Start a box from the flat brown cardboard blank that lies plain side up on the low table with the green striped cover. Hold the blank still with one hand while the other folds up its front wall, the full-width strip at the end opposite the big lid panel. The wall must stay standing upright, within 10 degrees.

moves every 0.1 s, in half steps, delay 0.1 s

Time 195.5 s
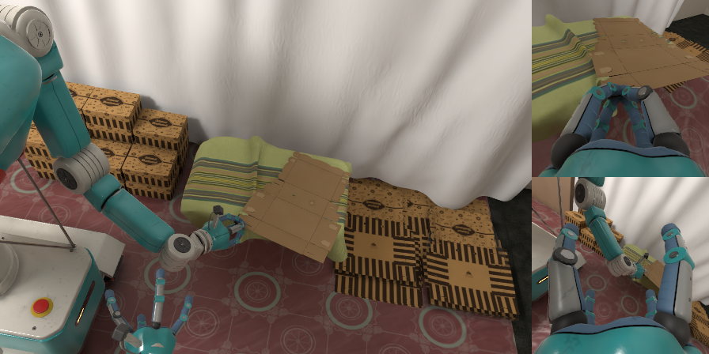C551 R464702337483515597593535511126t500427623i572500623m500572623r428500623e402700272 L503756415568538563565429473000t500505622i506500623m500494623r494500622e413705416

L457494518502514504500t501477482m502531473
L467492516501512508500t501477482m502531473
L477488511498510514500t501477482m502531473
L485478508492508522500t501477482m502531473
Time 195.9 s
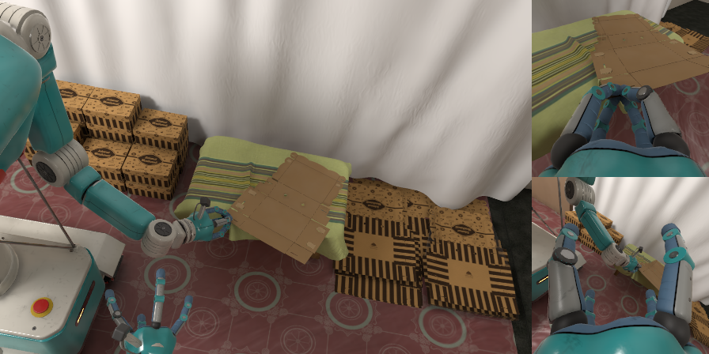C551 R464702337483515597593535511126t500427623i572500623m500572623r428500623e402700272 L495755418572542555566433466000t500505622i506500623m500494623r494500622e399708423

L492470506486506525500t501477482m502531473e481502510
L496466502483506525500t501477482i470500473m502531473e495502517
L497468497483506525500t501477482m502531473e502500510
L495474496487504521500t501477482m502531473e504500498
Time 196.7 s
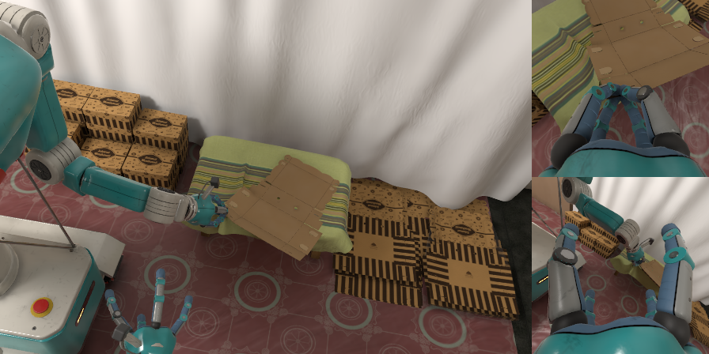C551 R464702337483515597593535511126t500427623i572500623m500572623r428500623e402700272 L493747418560568542580447471000t500505622i506500623m500494623r494500622e394709425

Lt501477482m502531473r531500473
Lt501477482m502531473
Lt501477482m502531473
Lt501477482m502531474
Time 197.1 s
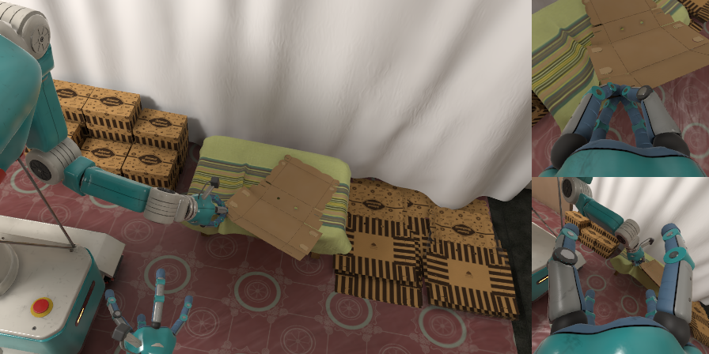C551 R464702337483515597593535511126t500427623i572500623m500572623r428500623e402700272 L493746418560568542580447471000t500505622i506500623m500494623r494500622e394709424

Lt501477482m502531474
Lt501477482m502531474
Lt501477482m502531474
Lt501477482m502531474
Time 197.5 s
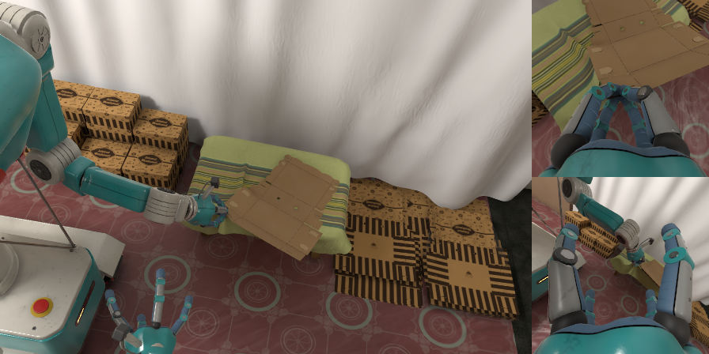C551 R464702337483515597593535511126t500427623i572500623m500572623r428500623e402700271 L493746418560568542580447471000t500505622i506500623m500494623r494500622e394709424

Lt501477482m502531474
Lt501477482m502531474
Lt501477482m502531474
Lt501477482m502531474
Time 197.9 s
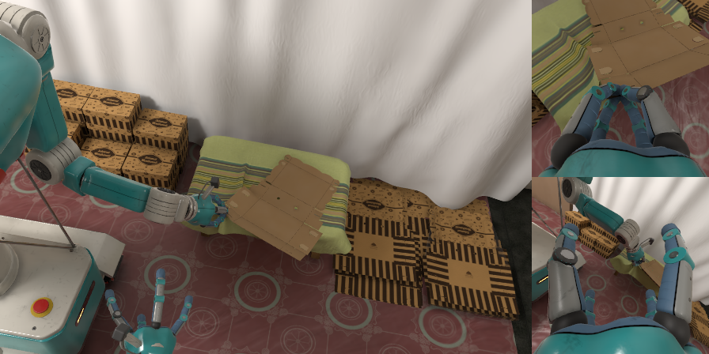C551 R464702337483515597593535511126t500427623i572500623m500572623r428500623e402700271 L493746418560568542580447471000t500505622i506500623m500494623r494500622e394709424

Lt501477482m502531474
L500500503501496496500t501477482m502531474
L500504506506492490500t501477482m502531474
L505512510513486485500t501477482m502531474
L511520515517482480500t501477482m502531474
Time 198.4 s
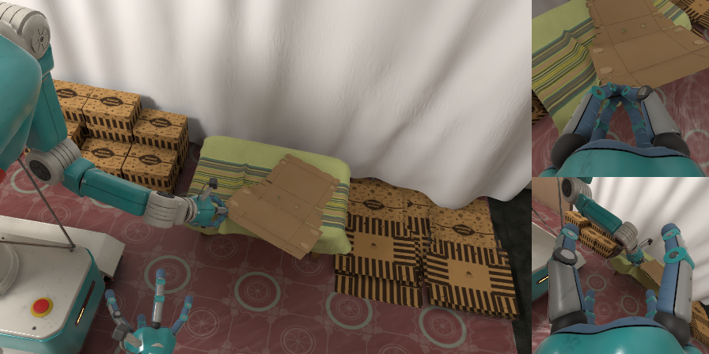C551 R464702337483515597593535511126t500427623i572500623m500572623r428500623e402700271 L493748419561563547578444473000t500505622i506500622m500494623r494500622e394709424

L517524517518478476500t501477482m502531474
L520526517518476476500t501477482m502531474
L522526514520476477500t501477482m502531474
L523524513518478479500t501477482m502531474
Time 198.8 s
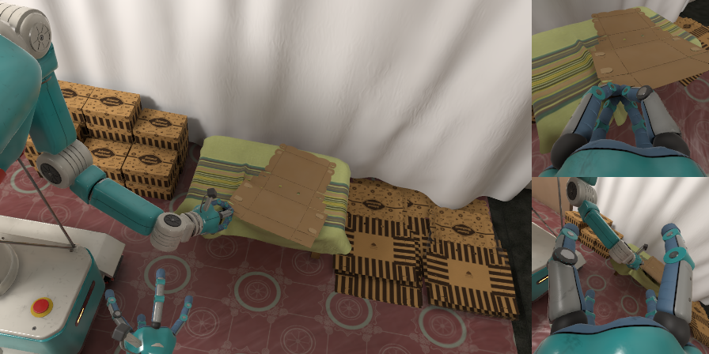C551 R464702337483515597593535511126t500427623i572500623m500572623r428500623e402700271 L497753423561545565573435477000t500505622i506500622m500494623r494500622e401708422

L523520510517480480500t501477482m502531474
L522516506517482480500t501477482m502531474
L519512503513488485500t500478483m500531472r530500473
L513508503509492489500
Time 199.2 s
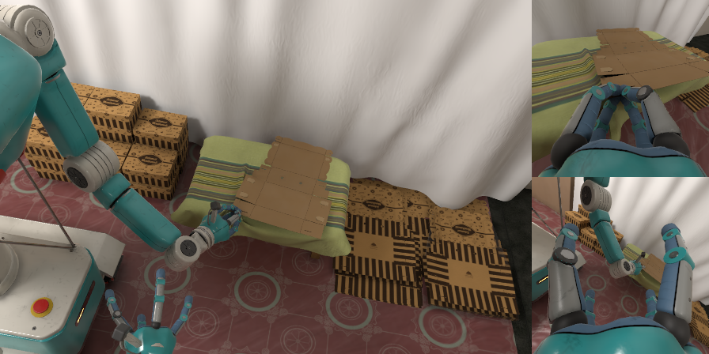C551 R464702337483515597593535511126t500427623i572500623m500572623r428500623e402700271 L502757425557526578565428477000t500505622i506500622m500494623r494500622e419703416

L506504502505496494500
hold
L499498502
hold
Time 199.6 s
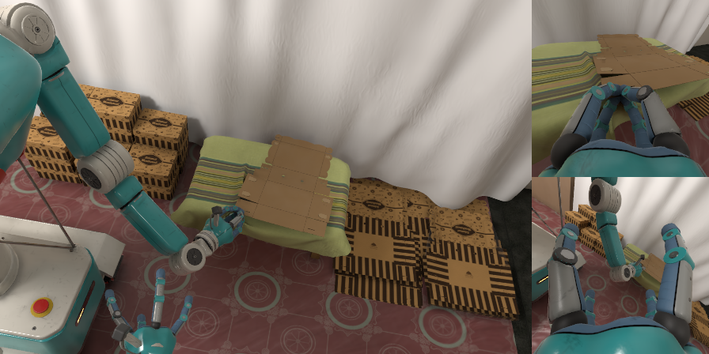C551 R464702337483515597593535511126t500427623i572500623m500572623r428500623e402700271 L503758425556521580563426476000t500505622i506500622m500494623r494500622e428698412

hold
hold
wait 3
L504496498495500496500
L511494496491502489500
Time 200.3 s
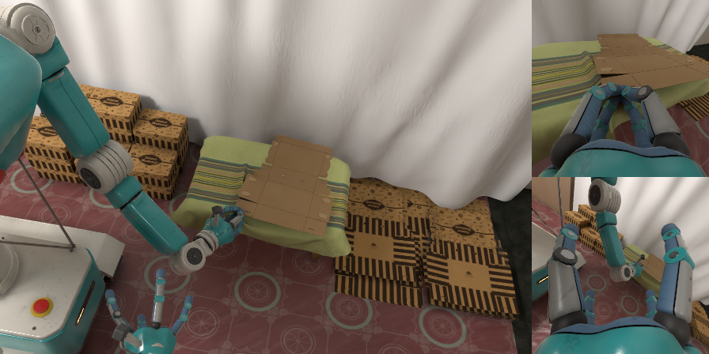C551 R464702337483515597593535511126t500427623i572500623m500572623r428500623e402700271 L503758425556522580563426476000t500505622i506500622m500494623r494500622e428699413

L518494495488502487500
L519494493486502488500
L522494490486502488500
L521494492488502489500
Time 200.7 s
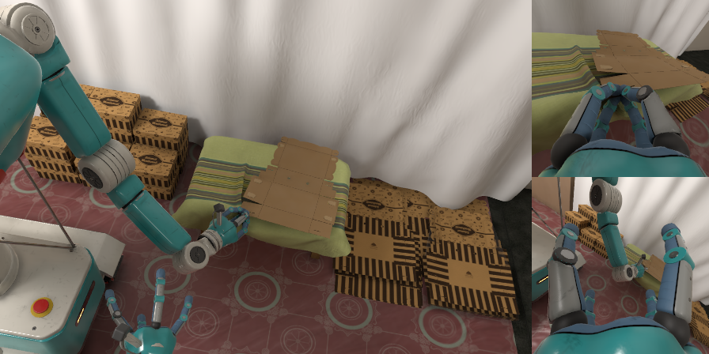C551 R464702337483515597593535511126t500427623i572500623m500572623r428500623e402700271 L507758424559524577556419483000t500505622i506500622m500494623r494500622e429698413

L517492493491504492500
L511494496
L505496497500502497500
hold
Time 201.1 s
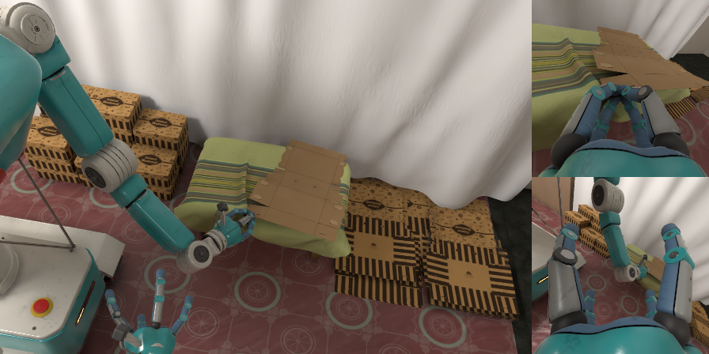C551 R464702337483515597593535511126t500427623i572500623m500572623r428500623e402700271 L511757422561525575551415486000t500505622i506500622m500494623r494500622e431697412

hold
hold
L499496502
hold
hold
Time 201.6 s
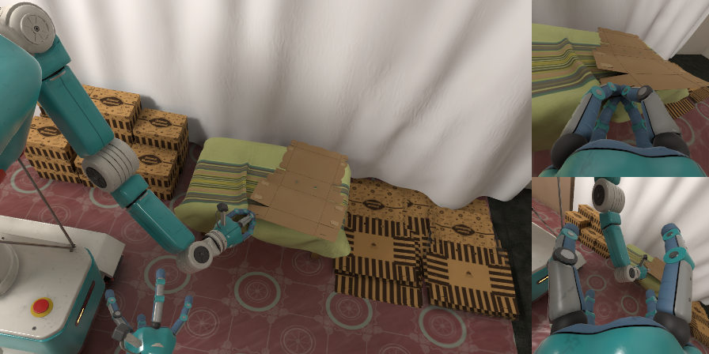C551 R464702337483515597593535511126t500427623i572500623m500572623r428500623e402700271 L511757422562524575551415486000t500505622i506500622m500494623r494500622e431697412

hold
L502492501492498491500
L502488501485494481500
L503486503481492476500
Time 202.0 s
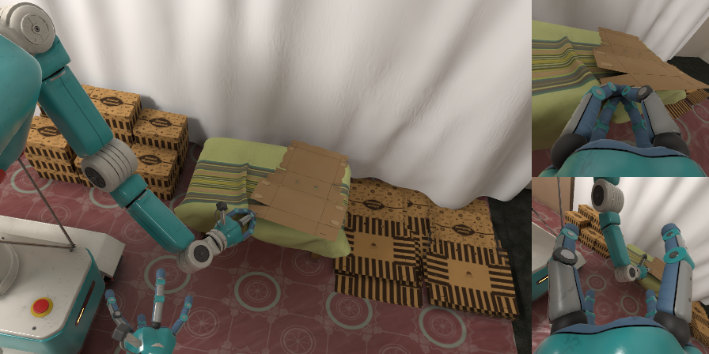C551 R464702337483515597593535511126t500427623i572500623m500572623r428500623e402700271 L511756422562524575547412490000t500505622i506500622m500494623r494500622e431697413

L503484503480492474500
L504484501480492474500
L507486501481492473500
L507486501481492473500
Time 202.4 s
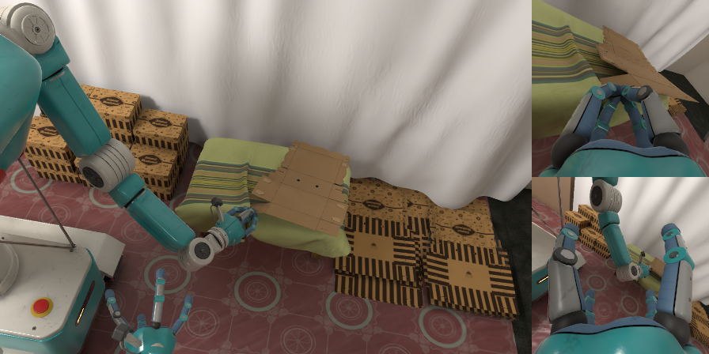C551 R464702337483515597593535511126t500427623i572500623m500572623r428500623e402700271 L512754423562524575529405506000t500505622i506500622m500494623r494500622e429698414

L506486500481492476500
L506490500486492480500
L506494500489494482500
L503496500
